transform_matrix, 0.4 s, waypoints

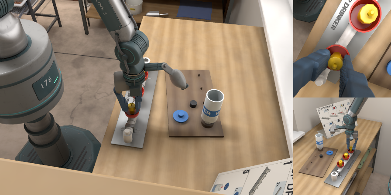R 533 -27 93, 0 0 -100, 90 43 0, 23. Base. Camera 763 -561 795, -22 62 -75, 94 33 0
matrix: -0.434 0.901 0.003 0.533 0.901 0.434 -0.001 -0.027 -0.002 0.002 -1.000 0.093; gripper: 0.023
base: 0.000 0.000 0.000

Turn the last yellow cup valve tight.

matrix: 0.408 0.913 0.001 0.532 0.913 -0.408 -0.003 -0.037 -0.002 0.002 -1.000 0.092; gripper: 0.000
